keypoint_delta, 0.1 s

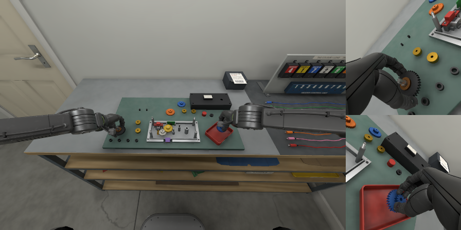R 223 479 352, 0 100 0, 4 0 100, 15, tips 12 26 104, 20 52 105, 5 54 106, -8 34 51, -18 34 46. L -246 496 345, 0 100 0, -18 0 -98, 51, tips 12 -8 104, 19 -71 105, 7 -72 105, -9 -36 47, -18 -35 43. Base. Head 0 49. Camera 557, 0 75 66, 100 0 0

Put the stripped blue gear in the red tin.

R500500500500500514499500486t499505499i499497499m501497499r499500499l500500500 L500500500503499514497499485t501489499i499507500m500504500r500501500l500500500 B500500500 E500500
